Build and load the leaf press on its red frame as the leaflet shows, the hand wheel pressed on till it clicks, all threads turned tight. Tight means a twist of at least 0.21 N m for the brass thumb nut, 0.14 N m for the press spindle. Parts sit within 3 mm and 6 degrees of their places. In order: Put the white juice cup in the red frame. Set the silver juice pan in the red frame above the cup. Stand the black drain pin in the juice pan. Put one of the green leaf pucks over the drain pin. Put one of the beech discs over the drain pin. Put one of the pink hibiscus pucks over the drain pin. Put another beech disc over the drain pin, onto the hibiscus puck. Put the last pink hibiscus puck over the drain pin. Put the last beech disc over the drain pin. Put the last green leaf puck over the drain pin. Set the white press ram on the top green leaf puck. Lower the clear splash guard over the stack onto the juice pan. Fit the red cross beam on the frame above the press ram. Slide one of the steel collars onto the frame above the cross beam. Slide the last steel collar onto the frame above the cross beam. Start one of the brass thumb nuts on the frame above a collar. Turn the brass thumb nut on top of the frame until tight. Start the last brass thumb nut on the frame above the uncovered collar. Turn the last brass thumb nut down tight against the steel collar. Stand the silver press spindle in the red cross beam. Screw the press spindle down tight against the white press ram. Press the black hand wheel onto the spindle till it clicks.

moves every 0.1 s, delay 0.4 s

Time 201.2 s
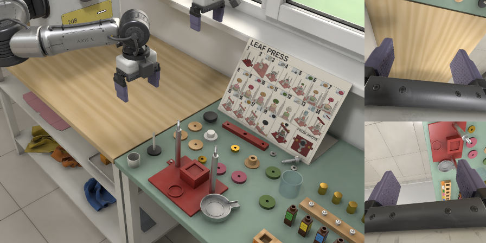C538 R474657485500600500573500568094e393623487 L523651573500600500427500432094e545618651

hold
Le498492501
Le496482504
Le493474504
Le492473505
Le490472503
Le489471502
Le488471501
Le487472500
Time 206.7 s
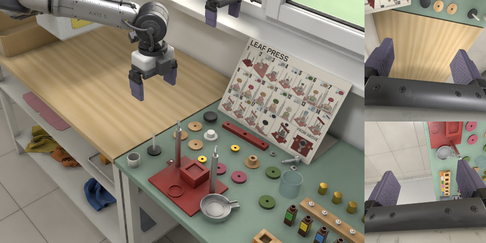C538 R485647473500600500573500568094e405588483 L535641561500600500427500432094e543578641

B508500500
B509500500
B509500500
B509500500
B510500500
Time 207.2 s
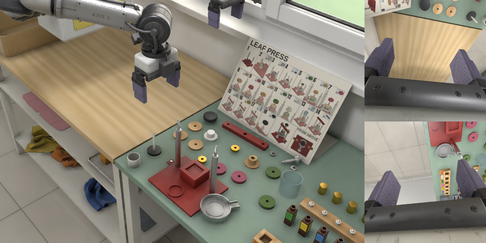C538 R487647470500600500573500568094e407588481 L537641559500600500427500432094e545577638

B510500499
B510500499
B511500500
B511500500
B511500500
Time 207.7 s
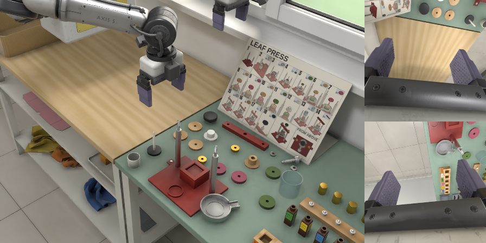C538 R491647467500600500573500568094e410588478 L540641555500600500427500432094e549578635

B511500500
B511500500
B511500500
B510500500
B510500500
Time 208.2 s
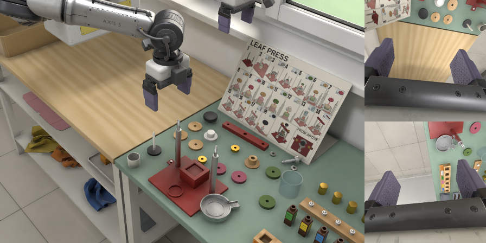C538 R494647462500600500573500568094e414588474 L544641550500600500427500432094e553578630

B510500500
B509500500
B508500500
B508500500
B507500500
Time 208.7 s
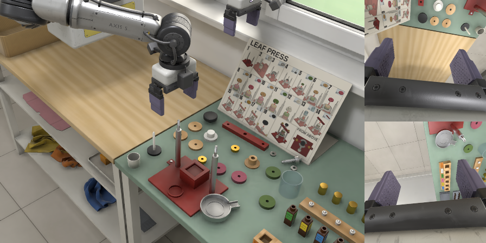C538 R498647458500600500573500568094e418588469 L548641546500600500427500432094e556577626

B507500500
B506500500
B505500500
B503500500
B503500500
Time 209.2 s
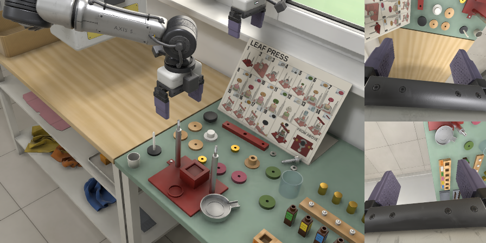C538 R501647455500600500573500568094e421588466 L551641543500600500427500432094e560578623

hold
hold
hold
hold
hold
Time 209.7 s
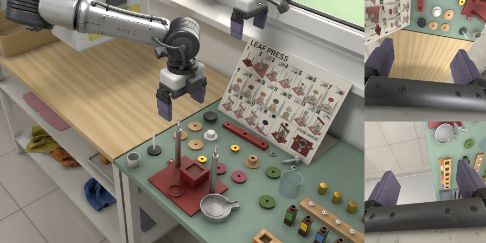C538 R502647453500600500573500568094e423588464 L552641542500600500427500432094e561577621

hold
hold
hold
hold
hold
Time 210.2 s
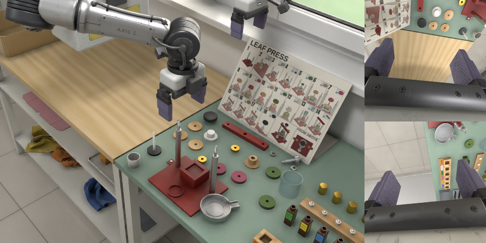C538 R503647453500600500573500568094e423588464 L552641542500600500427500432094e561578621

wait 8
R499501501500500500460
R496509505500499500460
R491519511500498500460
R485533519500496500500
R480543525500495500460e489508493
R477549529500494500500e487518489
R477550530500494500500e489525487
R477551530501494500500
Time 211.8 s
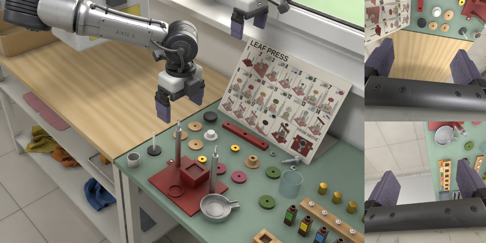C538 R501651455500600500572500569091e421589463 L552641542500600500427500432094e561578621

R477551530501494500500e493531488
R476551530500494500500
R476551530500494500500
R477551530500494500500e499536492
R477551530500493500500e501540493
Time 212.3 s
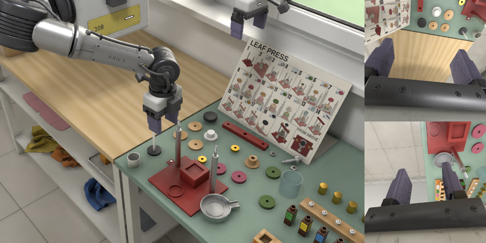C538 R489676470500600500565500576051e415598458 L552641542500600500427500432094e561578621

R476551530500494500500e498546494
R477550529500494500500e501547497
R477551529500494500500
R478547528500494500500e500545502
R483537522500495500500e497541503
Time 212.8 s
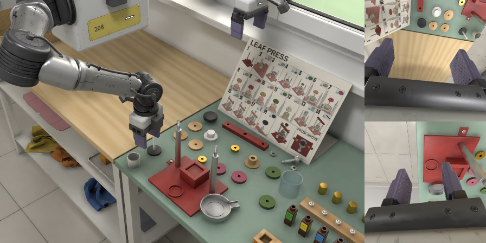C538 R477704487500600500555500583051e415617453 L552641542500600500427500432094e561577621

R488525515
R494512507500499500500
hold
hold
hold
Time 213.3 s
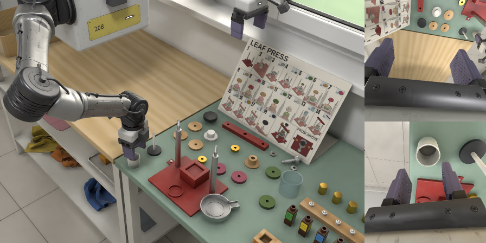C538 R466729501500600500546500589051e415640453 L552641542500600500427500432094e561577621

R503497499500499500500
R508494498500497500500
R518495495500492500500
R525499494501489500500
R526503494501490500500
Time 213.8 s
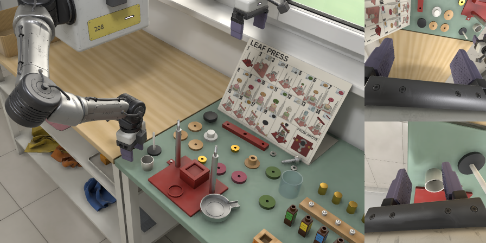C538 R464732503500600500546500589051e415643454 L552641542500600500427500432094e561577621

R520504495500492500500
R510503497500495500500
hold
hold
hold
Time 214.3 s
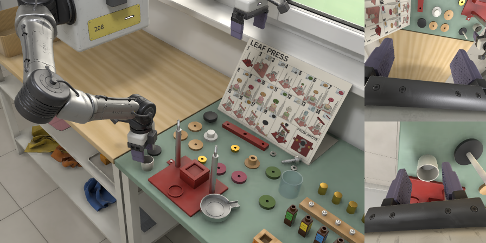C538 R473731501500600500533500594051e421641455 L552641542500600500427500432094e561577621

R500503500
R500506500
R499511500
R499515501e504509503
R499517501e505508503
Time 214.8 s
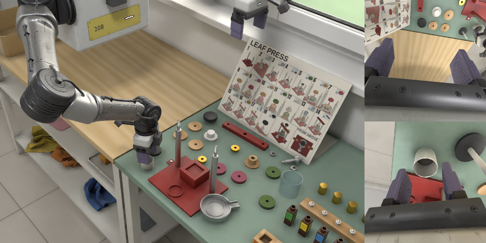C538 R476732500500600500529500596051e423641456 L552641542500600500427500432094e561577621

R500515500
R501511500
R500507500499500500500
hold
hold
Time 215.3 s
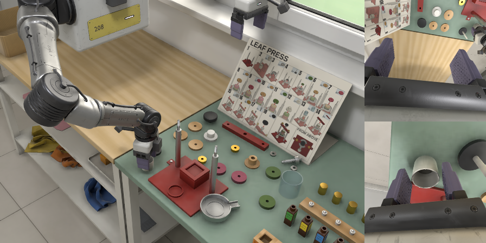C538 R476738500500600500529500596051e424645457 L552641542500600500427500432094e561577621

hold
R500500500500500500497
R500500500
hold
R500500500500500500497
hold
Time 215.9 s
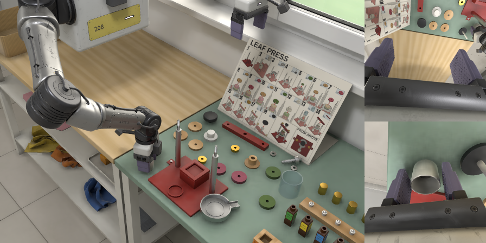C538 R476741500500600500529500596051e425647457 L552641542500600500427500432094e561577621

R500500500500500500497
hold
R500500500500500500497
hold
R500500500500500500497
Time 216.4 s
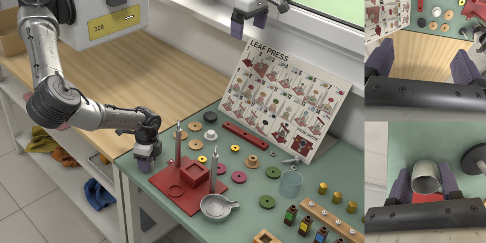C538 R476741500500600500529500596043e425647457 L552641542500600500427500432094e561577621

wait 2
R501497498500499500500
R504491496500496500500
R510482489500490500500
R517475479500482500500
R525475469500474500500
R531483463500468500500
R534494461500465500500e514488504
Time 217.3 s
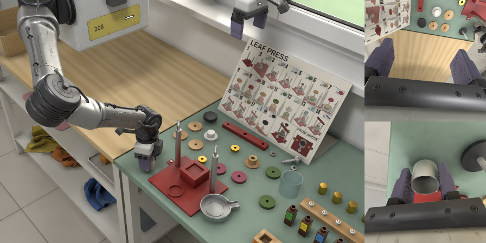C538 R477738499500600500525500597041e425646457 L552641542500600500427500432094e561577621

R534506461500464500500
R529512466500468500500
R520513475500477500500
R511508485499486499500
R504504495
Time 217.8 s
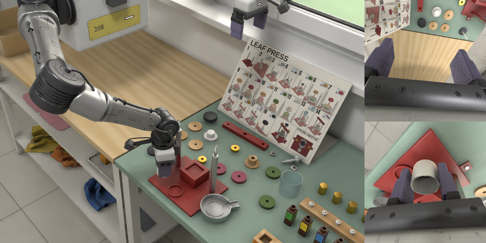C538 R492730481500600500473500596041e429636457 L552641542500600500427500432094e561578621

R501501499
hold
hold
R500502500
R500505500500500501500
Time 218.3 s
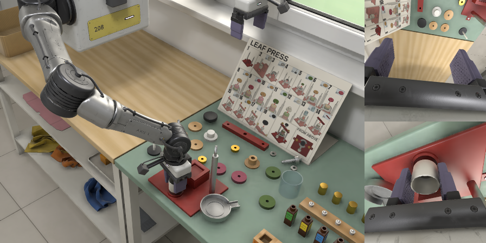C538 R499735472501600500446501584041e434640459 L552641542500600500427500432094e561578621

R500507500
R500509500
R500508500
R500505500
hold
R500501500
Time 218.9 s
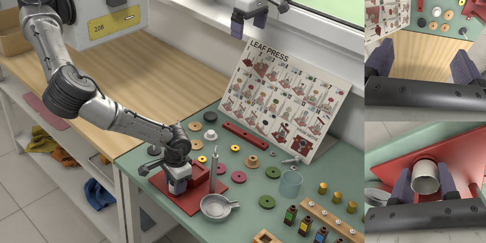C538 R499737472500600500446500584041e435641460 L552641542500600500427500432094e561578621

hold
hold
R500501500500500501508
hold
hold
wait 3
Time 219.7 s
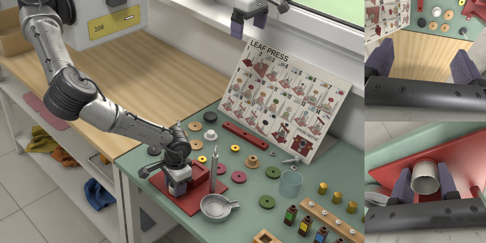C538 R499739472499600500446500584041e435643460 L552641542500600500427500432094e561578621

R500496500e502494500
R500489500500500499500
R501478499500499499500
R502466498500497500500
R505461495500490500500
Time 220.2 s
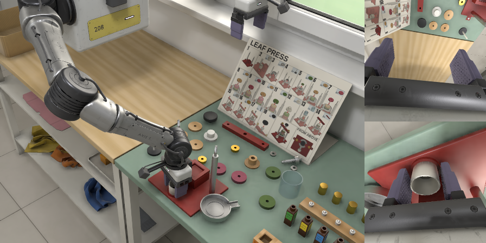C538 R499739472499600500446500584049e436643461 L552641542500600500427500432094e561578621

R509465490500482500500
R513478486500474500500e504489501
R516493483500468500500e509499504
R518505482500464501500e514510507
R518512482500463501500e513518508
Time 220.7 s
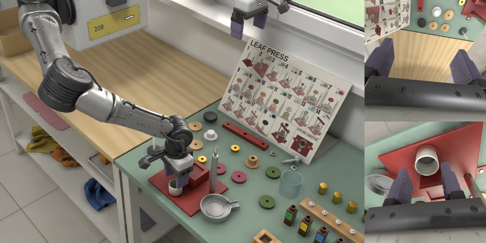C538 R500726471500600499440501580049e433634459 L552641542500600500427500432094e561578621

R519515481500463500500e516519510
R518518481500463500500
R518518481500463500500
R517519482500464500500
R515516485500469499500
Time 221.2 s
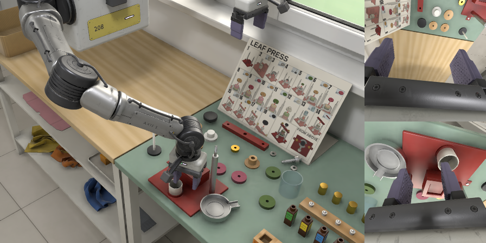C538 R509722462499600500406500534049e438636461 L552641542500600500427500432094e561577621

R511512489500477499500
R507507493499486500500
hold
hold
R499500499
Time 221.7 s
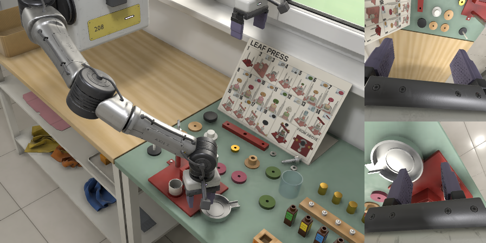C538 R518732452500600501404500471049e447648468 L552641542500600500427500432094e561577621

hold
hold
R500504500500500500497
R500508500
R500513501
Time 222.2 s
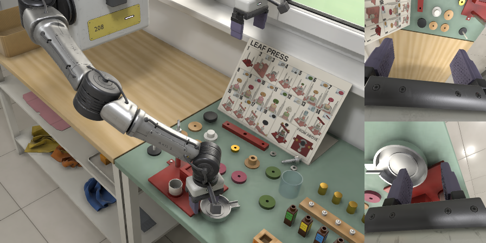C538 R519733450500600500409500460049e449651470 L552641542500600500427500432094e561577621

R500515501
R500513500500500500497
R500509500
R501504500500500499497
R501501500e502497500
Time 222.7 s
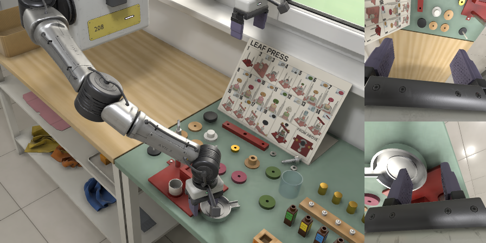C538 R519736450500600500409499460046e450653472 L552641542500600500427500432094e561578621

R500500500500500500497
hold
R500500500500500500497
hold
R500500500500500500497
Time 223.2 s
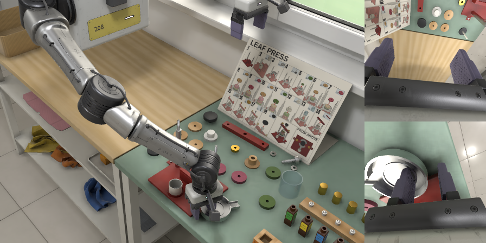C538 R519741451500600500409500460040e451656473 L552641542500600500427500432094e561578621

hold
R500500500500500500497
hold
R500500500500500500497
hold
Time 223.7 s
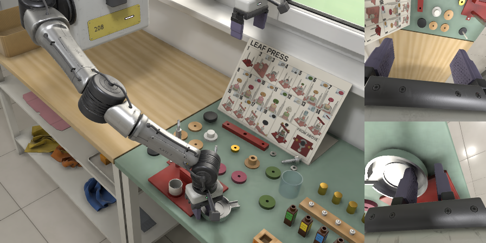C538 R519741450500600500409500460031e451655473 L552641542500600500427500432094e561578621

R500500500500500500475
hold
hold
hold
hold
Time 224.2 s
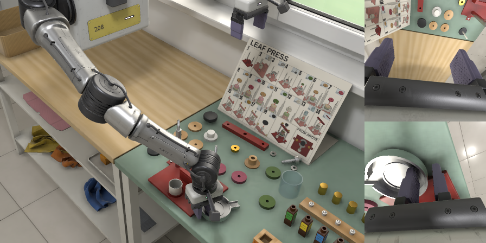C538 R519741450500600500409500460025e451655473 L552641542500600500427500432094e561578621

R499495501500503500500
R498489502500507500500
R496481503500517500500
R493476505500527500500
R492473507500534500500
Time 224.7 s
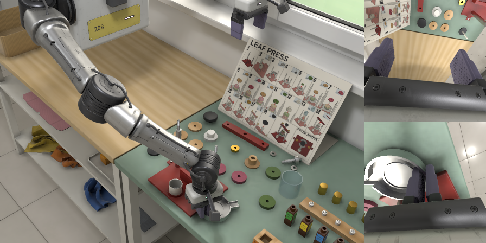C538 R519741450500600500409500460007e451655474 L552641542500600500427500432094e561578621

R491474508500537500500e487474486
R491476509500539499500e489473488
R491476509500539499500
R490476509501539500500
R490476509501539500500
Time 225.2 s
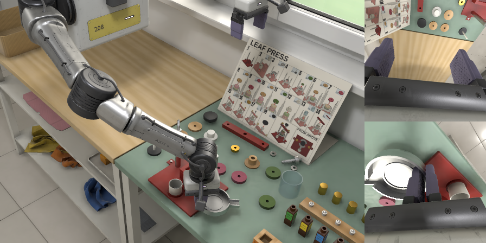C538 R517731453500600499400500495007e446647467 L552641542500600500427500432094e561578621

R490477509500539500500e490478493
R491476509500539500500e491476494
R491476509500539500500e492476496
R491476509500539500500
R491477510500539500500
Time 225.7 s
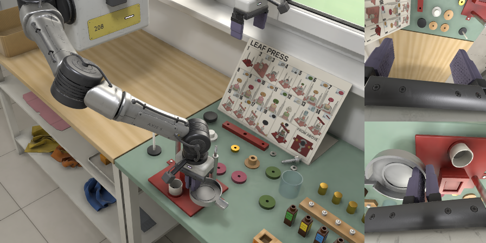C538 R512718458500600500421500562007e439634461 L552641542500600500427500432094e561577621

R493477511500539500500
R497478517500538501500e501479502
R503480525500538501500e508478506
R513485535500534501500e518483511
R521493543501529501500e526492515
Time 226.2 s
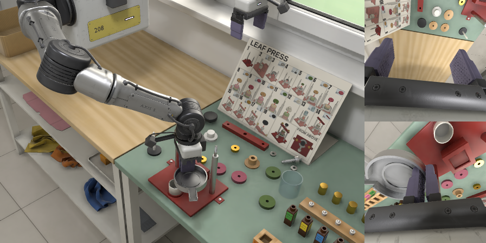C538 R507706463500600499481501598007e434622459 L552641542500600500427500432094e561578621

R526504545501522501500e534501519
R526517541500515501500
R520531532500510501500
R514541523500506500500
R508545513500504500500e519530512
